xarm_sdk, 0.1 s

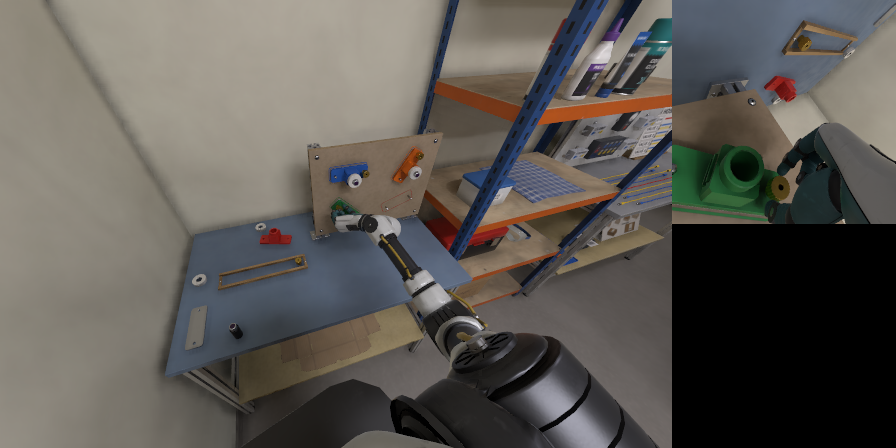R 632 -388 1011, 98 -22 0, 19 87 -46, 17, tips 14 24 125, 17 67 126, 6 44 74, -9 41 66, -21 40 59. Base. Head -30 42. Camera 65 -47 1544, 64 -37 -67, -50 -87 0
arm.set_servo_cartesian([631.7, -388.1, 1011.4, -90.0, 62.8, -102.4])
arm.set_gripper_position(147)
arm.move_thumb(13.9, 23.6, 125.0)
arm.move_index(17.0, 67.0, 125.6)
arm.move_middle(6.1, 43.6, 73.7)
arm.move_ring(-9.5, 40.6, 65.8)
arm.move_little(-21.5, 39.5, 58.8)
base.move(0.0, 0.0, 0.0)
head.move(-29.9, 41.9)

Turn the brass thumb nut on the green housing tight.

arm.set_servo_cartesian([631.8, -387.7, 1011.9, -89.8, 62.8, -102.2])
arm.set_gripper_position(75)
arm.move_thumb(-2.2, 30.6, 125.0)
arm.move_index(32.0, 61.0, 125.6)
arm.move_middle(6.0, 43.5, 73.7)
arm.move_ring(-9.5, 40.6, 65.0)
arm.move_little(-21.3, 39.5, 58.9)
